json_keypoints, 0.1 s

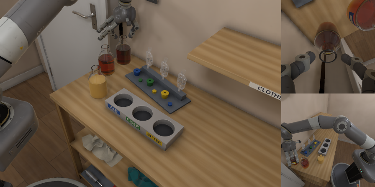R 807 -153 173, 16 13 -98, -49 87 3, 57, tips 0 -41 176, 30 124 157, 0 39 178, -30 124 157. Base. Camera -238 -528 754, 72 18 -67, 27 -96 3
{"arm": {"points": [787.5, -167.8, 290.3, 826.3, -186.3, 171.8, 788.1, -119.2, 173.9], "thumb": [0.0, -41.1, 175.8], "index": [30.3, 124.5, 156.9], "middle": [0.0, 39.5, 177.9], "ring": [-30.3, 124.2, 157.2]}, "base": [0.0, 0.0, 0.000]}

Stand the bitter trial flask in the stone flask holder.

{"arm": {"points": [787.3, -167.7, 275.1, 826.6, -186.7, 156.7, 788.0, -118.8, 158.7], "thumb": [0.0, -41.3, 176.2], "index": [30.3, 125.3, 157.1], "middle": [0.0, 39.9, 177.9], "ring": [-30.3, 124.7, 157.7]}, "base": [-0.1, 0.0, 0.000]}
